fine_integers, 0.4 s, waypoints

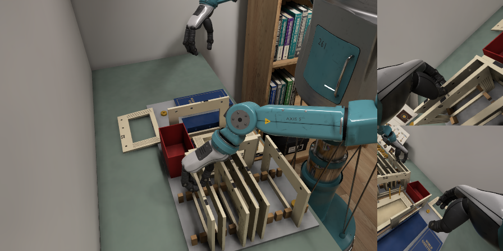R 475 -202 307, -6 18 -98, 95 30 0, 45, tips 15 17 124, 24 76 125, 7 77 125. L 629 232 159, 0 0 -100, -100 1 0, 3, tips 15 -38 124, 23 -56 126, 6 -56 126. Base. Camera 756 698 748, -18 -75 -64, -96 28 -5
47533,-20160,30688,-17684,-24024,-1658,4480,1500,1688,12444,2398,7647,12523,668,7689,12532,62859,23180,15851,-22093,22312,-44,284,1494,-3801,12437,2340,-5589,12553,614,-5579,12560,0,0,0

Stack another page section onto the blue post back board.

47037,-15043,30006,-18293,-20919,-4149,4501,1515,1722,12438,2395,7607,12520,663,7642,12526,62864,23293,19351,-22071,22270,-89,0,1696,-5586,11764,2165,-4731,12205,548,-4727,12167,-29,31,5
